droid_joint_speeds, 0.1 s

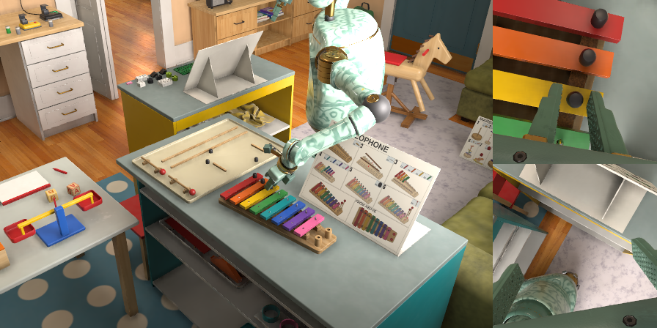R joints 57 127 -19 138 -84 85 -174, 327 -363 382, 41 -2 -91, -2 -100 1, 110. L joints 99 118 -113 102 -81 61 -88, 292 578 69, 38 -32 -87, -65 -76 0, 26. Torso joints 286. Base. Camera 258 2058 1127, 7 -83 -55, -100 -8 0

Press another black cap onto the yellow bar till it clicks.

[0.00, 0.00, 0.00, 0.00, 0.00, 0.00, 0.00, 0.00, 0.00, 0.00, 0.00, 0.00, 0.00, 0.00, 0.00, 0.76, 0.000, 0.000, 0.000, 0.00]
